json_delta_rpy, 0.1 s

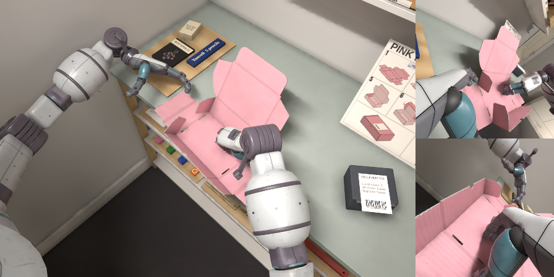R 768 120 826, 24 -2 -97, -1 100 -2, 80, tips 21 8 153, 30 108 154, 6 108 154. L 727 443 892, -50 -79 -36, -86 43 26, 119, tips 21 44 130, 30 -160 130, 6 -161 131. Base. Camera 339 -283 1780, 35 45 -82, 72 -69 -7

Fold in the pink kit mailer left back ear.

{"right": {"grip": 0.66}, "left": {"position": {"x": 11.4, "y": -7.3, "z": -13.7}, "rotation": {"roll": 1.0, "pitch": -4.1, "yaw": 0.4}}}
